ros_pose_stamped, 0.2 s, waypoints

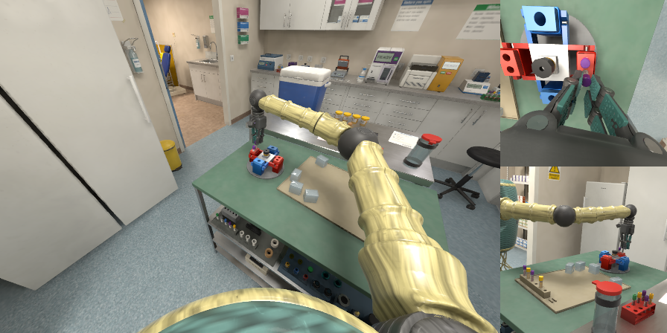R 944 -227 148, -1 -2 -100, 87 48 -1, 15. Base. Head -12 40. Camera 134 -18 646, 75 -15 -64, -20 -98 0
pose: {position: {x: 0.9440, y: -0.2273, z: 0.1484}, orientation: {x: 0.508, y: 0.861, z: -0.009, w: 0.001}}
gripper: {position: 0.0148}
base: {forward: 0.0000, left: 0.0000, turn_left: 0.000}
head: {pan: -0.201, tilt: 0.694}

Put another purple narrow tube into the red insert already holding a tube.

pose: {position: {x: 0.9445, y: -0.2269, z: 0.1329}, orientation: {x: 0.508, y: 0.862, z: -0.009, w: 0.001}}
gripper: {position: 0.0090}
base: {forward: -0.0002, left: 0.0000, turn_left: 0.000}
head: {pan: -0.199, tilt: 0.694}
